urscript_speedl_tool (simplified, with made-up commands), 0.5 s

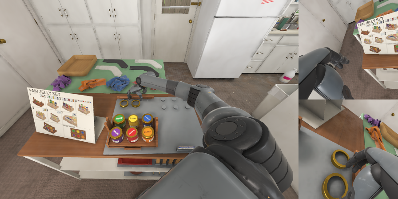R -106 617 606, 1 100 -1, -97 2 26, 73, tips 17 2 123, 28 92 125, 6 91 124, -13 40 67. L -554 249 -20, 0 100 0, 57 0 -82, 96, tips 17 13 122, 29 -106 123, 6 -107 125, -18 -107 121. Base. Head -35 46. Camera 694, 0 72 69, 100 0 0

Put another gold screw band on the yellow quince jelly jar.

right: speedl(in_tool([0.004, 0.003, 0.058, 0.00, -0.01, -0.02]), a=5)
right: rq_move(44)
right: set_thumb([0.000, -0.005, 0.000])
right: set_index([0.000, 0.004, 0.000])
right: set_middle([0.000, 0.005, -0.001])
right: set_ring([0.000, 0.000, 0.000])
left: speedl(in_tool([0.000, 0.000, 0.000, 0.00, 0.00, 0.00]), a=5)
left: rq_move(0)
left: set_thumb([0.000, 0.000, 0.000])
left: set_index([0.000, 0.000, 0.000])
left: set_middle([0.000, 0.000, 0.000])
left: set_ring([0.000, 0.000, 0.000])
set_base([0.000, 0.000, 0.000])
set_head([0.00, 0.00])
